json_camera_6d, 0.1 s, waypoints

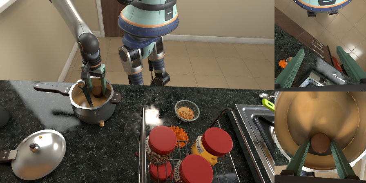R -174 -5 714, -4 69 72, -98 -17 11, 51. L 252 -445 682, -4 65 76, 72 -51 47, 80. Camera 1480, 4 -65 -76
{"right": {"position": [-0.174, -0.005, 0.714], "rotation": [-0.199, 0.702, -0.683, -0.979, -0.174, 0.107], "gripper": 0.051}, "left": {"position": [0.252, -0.445, 0.682], "rotation": [-0.696, -0.563, 0.445, 0.717, -0.512, 0.473], "gripper": 0.080}}

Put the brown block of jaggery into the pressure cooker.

{"right": {"position": [-0.175, -0.006, 0.715], "rotation": [-0.199, 0.694, -0.692, -0.979, -0.168, 0.112], "gripper": 0.064}, "left": {"position": [0.252, -0.445, 0.682], "rotation": [-0.696, -0.563, 0.445, 0.717, -0.512, 0.473], "gripper": 0.080}}
